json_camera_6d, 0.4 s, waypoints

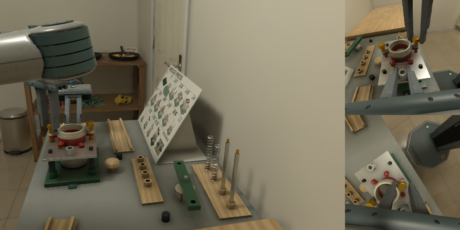R -380 26 937, -4 93 35, -89 -20 42, 35. L -346 32 1052, 18 81 -56, -97 5 -23, 24. Base. Camera 1326, 4 -94 -35
{"right": {"position": [-0.380, 0.026, 0.937], "rotation": [-0.461, 0.295, -0.837, -0.886, -0.199, 0.418], "gripper": 0.035}, "left": {"position": [-0.346, 0.032, 1.052], "rotation": [0.162, -0.585, -0.795, -0.971, 0.051, -0.235], "gripper": 0.024}, "base": [0.000, 0.000, 0.000]}

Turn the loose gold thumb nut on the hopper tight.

{"right": {"position": [-0.380, 0.027, 0.937], "rotation": [0.486, 0.327, -0.810, -0.872, 0.132, -0.470], "gripper": 0.035}, "left": {"position": [-0.347, 0.034, 1.053], "rotation": [0.160, -0.581, -0.798, -0.971, 0.053, -0.233], "gripper": 0.014}, "base": [0.000, 0.000, 0.000]}
